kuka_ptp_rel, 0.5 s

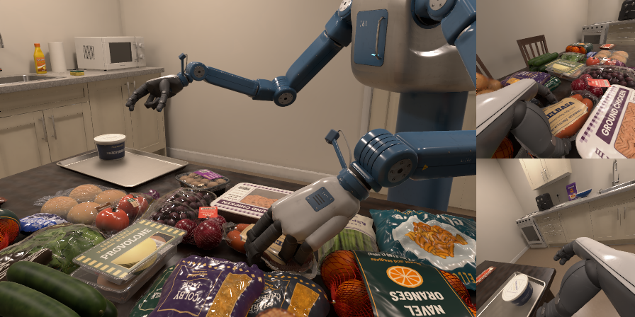R joints 27 30 -10 86 33 -47 66, 942 -364 918, 52 62 -59, 77 -64 0, 120, tips 21 -4 177, 34 137 178, 9 137 178, -14 57 94, -30 55 84. L joints 8 48 1 83 64 -50 15, 746 592 785, 17 -41 -89, -95 -30 -4, 78, tips 22 -14 177, 33 -117 178, 10 -111 177, -14 -60 80, -31 -59 73. Torso joints 386. Camera 1001 1212 1195, -26 -91 -31, -96 28 0

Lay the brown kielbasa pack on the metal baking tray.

R: PTP_REL {A1 -0.09, A2 0.05, A3 0.06, A4 0.12, A5 0.01, A6 -0.01, A7 0.03}
L: PTP_REL {A1 0.63, A2 3.68, A3 1.99, A4 5.37, A5 0.32, A6 -4.95, A7 5.25}
L: GRIP(54.2)
L: SET_thumb({thumb_x 0.5, thumb_y -7.1, thumb_z -1.7})
L: SET_index({index_x -0.5, index_y 6.8, index_z -1.1})
L: SET_middle({middle_x -0.7, middle_y 7.0, middle_z -0.7})
L: SET_ring({ring_x 0.4, ring_y -1.4, ring_z 0.2})
L: SET_little({little_x -0.5, little_y -1.0, little_z -0.5})
